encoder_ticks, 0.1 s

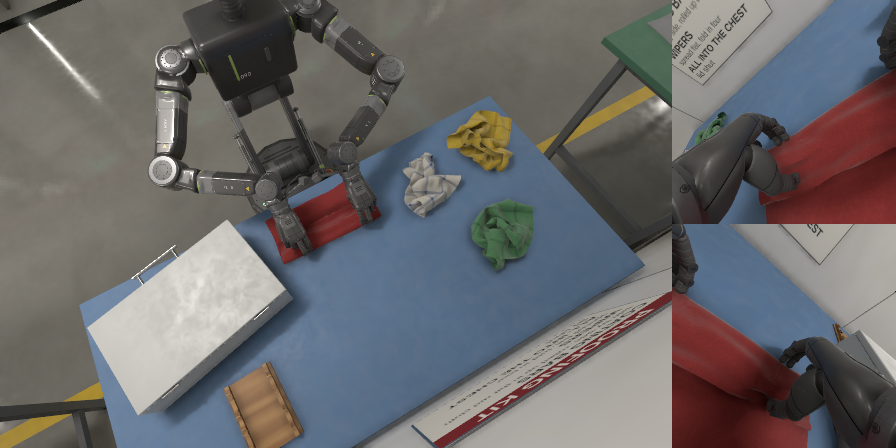R joints 71 32 -80 91 31 -66 66, 603 -122 871, 15 0 -99, 99 1 15, 60, tips 15 10 124, 24 84 125, 6 84 125, -10 40 66, -22 39 60. L joints 74 27 -84 87 32 -68 71, 607 88 870, 13 0 -99, -99 -1 -13, 52, tips 15 -14 124, 24 -80 125, 6 -80 125, -10 -40 66, -22 -39 60. Torso joints 286. Base. Camera 1054 -152 2019, -36 12 -92, 46 88 -6
2853,2416,1142,3084,2400,1295,2802,60,15,10,124,24,84,125,6,84,125,-10,40,66,-22,39,60,2894,2352,1090,3040,2417,1278,2851,52,15,-14,124,24,-80,125,6,-80,125,-10,-40,66,-22,-39,60,286,0,0,2048

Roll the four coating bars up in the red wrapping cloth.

2846,2421,1139,3095,2378,1297,2815,52,16,17,124,24,80,125,6,80,124,-10,40,65,-21,39,59,2890,2355,1088,3047,2405,1278,2860,44,15,-22,124,24,-77,125,6,-77,125,-10,-40,65,-22,-39,59,286,0,0,2048
